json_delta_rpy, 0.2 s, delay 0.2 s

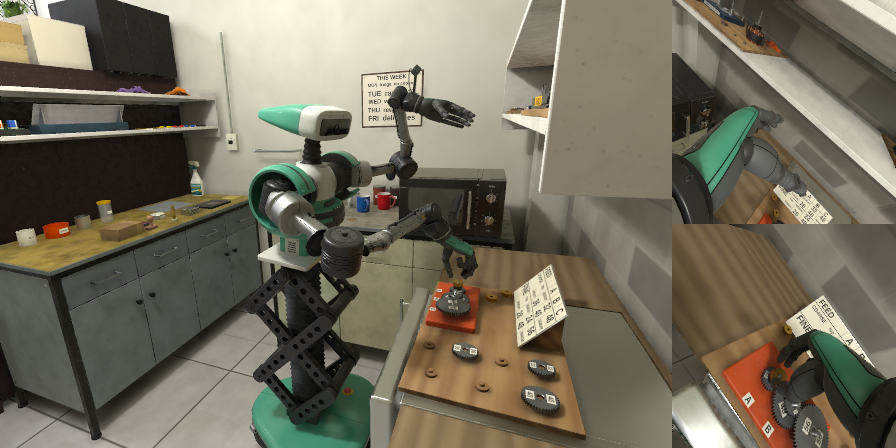R 512 -3 941, 0 -1 -100, 91 42 0, 25, tips 17 28 124, 23 68 125, 6 68 125, -10 40 63, -21 39 56. L 469 210 1399, 73 -55 -41, -59 -81 4, 96, tips 15 12 123, 21 -106 124, 4 -106 125, -13 -107 122, -28 -104 102. Base. Camera 594 -1079 1409, -39 88 -28, 92 40 -3

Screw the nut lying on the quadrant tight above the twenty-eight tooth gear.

{"right": {"position": {"x": 1.0, "y": -2.6, "z": -1.2}, "rotation": {"roll": 0.4, "pitch": -0.1, "yaw": 8.1}, "grip": 0.34, "thumb": {"thumb_x": 1.0, "thumb_y": -0.1, "thumb_z": 0.7}, "ring": {"ring_x": 0.1, "ring_y": -0.2, "ring_z": 1.4}}}
